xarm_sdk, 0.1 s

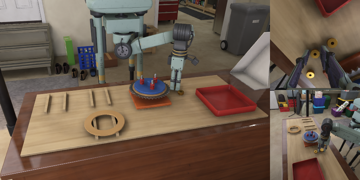R 688 153 30, 0 0 -100, 83 -56 0, 34. Base. Camera 1520 -257 520, -84 21 -50, 24 97 1
arm.set_servo_cartesian([687.9, 152.7, 30.2, 179.8, 0.1, 56.0])
arm.set_gripper_position(242)
base.move(0.0, 0.0, 0.0)

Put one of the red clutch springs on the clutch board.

arm.set_servo_cartesian([687.9, 152.7, 36.3, 179.8, 0.1, 55.7])
arm.set_gripper_position(284)
base.move(-0.1, -0.2, 0.0)
